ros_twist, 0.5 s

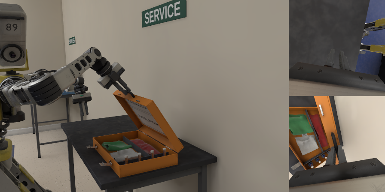R 485 -322 294, 68 1 -73, 73 0 68, 10. L 414 191 105, 6 -38 -92, -100 3 -8, 16. Base. Camera 64 -1391 450, 42 89 -16, 90 -43 -3

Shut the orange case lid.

right_twist: {linear: {x: -0.097, y: -0.001, z: -0.072}, angular: {x: 0.01, y: 0.26, z: 0.00}}
right_gripper: {position: 0.007}
left_twist: {linear: {x: -0.034, y: -0.100, z: -0.005}, angular: {x: -0.03, y: -0.18, z: 0.00}}
left_gripper: {position: 0.011}
cmd_vel: {linear: {x: 0.000, y: 0.000}, angular: {z: 0.000}}
